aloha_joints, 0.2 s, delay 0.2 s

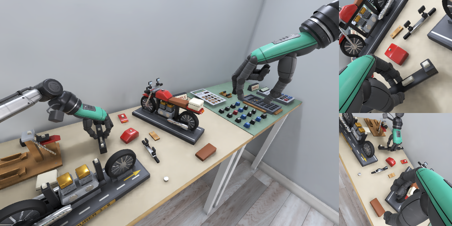R joints 130 80 -81 104 120 -86 -23, 467 -301 291, 0 1 -100, 57 82 0, 42, tips 15 18 124, 24 75 125, 6 75 125, -10 40 66, -21 39 59. L joints 94 26 -74 54 103 -67 -55, 687 99 40, 4 1 -100, -25 97 0, 16, tips 15 -31 124, 24 -62 126, 6 -62 125, -10 -40 59, -22 -41 53. Torso joints 134. Base. Camera 216 -24 428, 81 -24 -54, -24 -97 7
[1.644, 0.448, -1.288, 0.939, 1.798, -1.174, -0.960, 0.17, 0.015, -0.031, 0.124, 0.024, -0.062, 0.126, 0.006, -0.062, 0.125, -0.010, -0.040, 0.059, -0.022, -0.041, 0.053, 2.273, 1.395, -1.415, 1.821, 2.086, -1.507, -0.394, 0.43, 0.015, 0.018, 0.124, 0.024, 0.075, 0.125, 0.006, 0.075, 0.125, -0.010, 0.040, 0.066, -0.021, 0.039, 0.059, 0.134, 0.000, 0.000, 0.000]

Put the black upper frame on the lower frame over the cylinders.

[1.654, 0.449, -1.284, 0.942, 1.797, -1.185, -0.952, 0.01, 0.018, -0.055, 0.115, 0.022, -0.048, 0.121, 0.005, -0.051, 0.120, -0.010, -0.041, 0.057, -0.022, -0.042, 0.051, 2.273, 1.396, -1.415, 1.822, 2.086, -1.507, -0.394, 0.44, 0.015, 0.018, 0.124, 0.024, 0.075, 0.125, 0.006, 0.075, 0.125, -0.010, 0.040, 0.066, -0.021, 0.039, 0.059, 0.134, 0.000, 0.000, 0.000]
